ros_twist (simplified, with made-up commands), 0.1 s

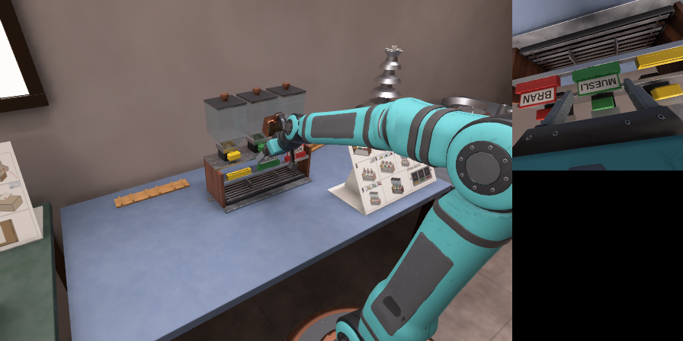R 586 -206 169, 69 -18 -70, 25 97 0, 92. Base. Camera -47 526 668, 60 -62 -50, -72 -69 -1

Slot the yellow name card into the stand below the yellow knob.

twist: {linear: {x: -0.145, y: -0.094, z: 0.159}, angular: {x: 0.00, y: 0.01, z: 0.11}}
gripper: {position: 0.092}
cmd_vel: {linear: {x: 0.000, y: 0.000}, angular: {z: 0.00}}
